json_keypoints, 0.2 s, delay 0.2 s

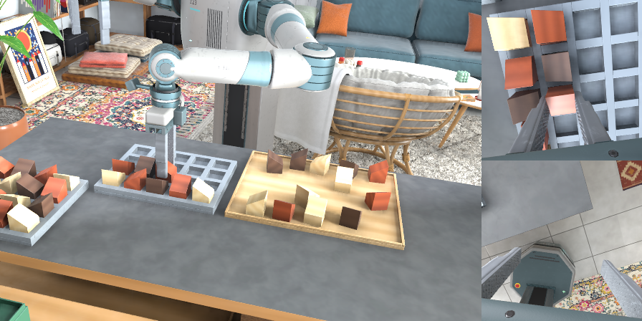R 514 -93 257, 0 0 -100, 0 -100 0, 128. L 635 356 48, 0 0 -100, -89 -46 0, 39. Base. Camera 1329 1114 620, -70 -54 -47, -64 77 7
{"right": {"points": [514.1, -92.8, 376.9, 513.9, -19.0, 256.8, 513.8, -167.0, 257.0]}, "left": {"points": [635.0, 355.7, 167.5, 608.8, 342.1, 47.6, 661.0, 369.1, 47.5]}, "base": [0.0, 0.0, 0.000]}

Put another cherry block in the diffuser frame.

{"left": {"points": [635.0, 355.4, 159.2, 614.3, 344.6, 39.2, 655.9, 366.1, 39.2]}, "base": [0.0, -0.2, -0.001]}
